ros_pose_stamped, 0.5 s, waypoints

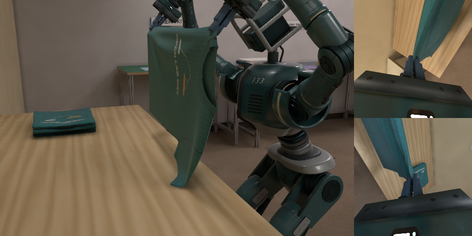R 389 -320 1259, 64 0 -77, 77 0 64, 4. L 397 314 1261, 62 0 -78, -78 0 -62, 4. Base. Camera 784 1180 1269, -30 -92 -24, -95 31 -1
right_pose: {position: {x: 0.3887, y: -0.3195, z: 1.2592}, orientation: {x: 0.664, y: 0.666, z: 0.239, w: 0.240}}
right_gripper: {position: 0.0041}
left_pose: {position: {x: 0.3973, y: 0.3142, z: 1.2610}, orientation: {x: -0.666, y: 0.669, z: -0.235, w: 0.233}}
left_gripper: {position: 0.0039}
base: {forward: 0.0000, left: 0.0000, turn_left: 0.000}

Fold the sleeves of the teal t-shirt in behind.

right_pose: {position: {x: 0.3469, y: -0.3203, z: 1.2847}, orientation: {x: 0.650, y: 0.653, z: 0.274, w: 0.274}}
right_gripper: {position: 0.0017}
left_pose: {position: {x: 0.3572, y: 0.3142, z: 1.2889}, orientation: {x: -0.655, y: 0.655, z: -0.264, w: 0.270}}
left_gripper: {position: 0.0013}
base: {forward: -0.0001, left: 0.0002, turn_left: 0.000}
